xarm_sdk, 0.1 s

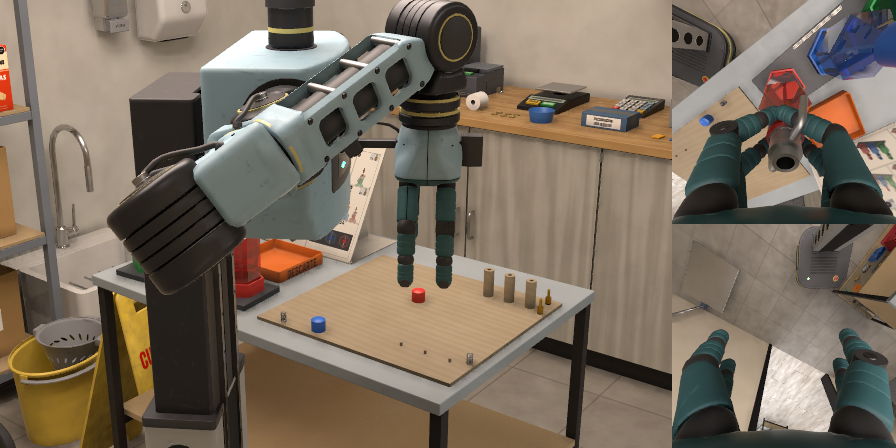R 240 -340 487, 0 0 -100, 0 100 0, 112, tips 19 -66 131, 19 66 131, -19 66 131, -19 -66 131. L -176 618 214, 1 0 -100, -42 91 0, 0, tips 22 -1 124, 19 -10 129, -19 -15 130, -19 18 131. Base. Camera 257 -1265 839, -11 94 -33, 99 11 -1
right.set_servo_cartesian([240.1, -340.1, 486.5, 180.0, 0.0, 180.0])
right.set_gripper_position(850)
right.move_thumb(18.6, -65.9, 131.1)
right.move_index(18.6, 65.7, 131.2)
right.move_middle(-18.6, 65.7, 131.2)
right.move_ring(-18.6, -65.7, 131.2)
left.set_servo_cartesian([-175.6, 617.9, 214.2, -179.7, 0.4, -155.3])
left.set_gripper_position(0)
left.move_thumb(21.5, -0.9, 124.4)
left.move_index(18.6, -10.1, 129.1)
left.move_middle(-18.6, -15.1, 129.9)
left.move_ring(-18.6, 18.1, 130.8)
base.move(0.0, 0.0, 0.0)

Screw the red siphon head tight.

right.set_servo_cartesian([239.8, -339.8, 486.6, 180.0, 0.0, 180.0])
left.set_servo_cartesian([-176.0, 618.4, 214.0, -180.0, 0.1, -155.3])
left.move_thumb(20.5, 3.1, 124.4)
left.move_index(18.6, -13.1, 129.1)
left.move_middle(-18.6, -19.1, 129.9)
left.move_ring(-18.6, 22.1, 130.8)
base.move(-0.2, 0.2, 0.0)
